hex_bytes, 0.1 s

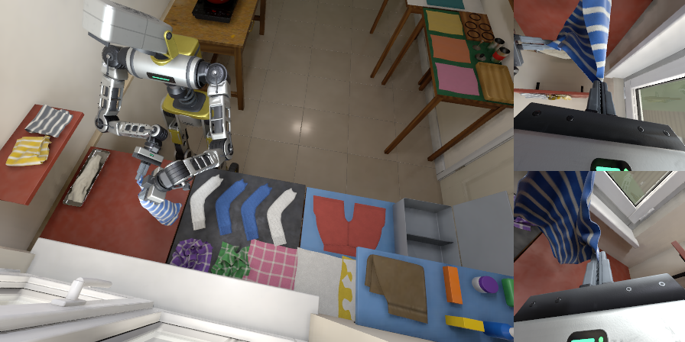R -478 968 433, -32 28 -91, -63 -77 -1, 2. L -378 819 299, -73 67 -11, 0 -16 -99, 1. Base. Camera 1980, 2 90 44, 100 -2 0

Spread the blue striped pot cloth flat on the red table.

8017FF7FC8028037F5FFF800800800800800800FFF800800800
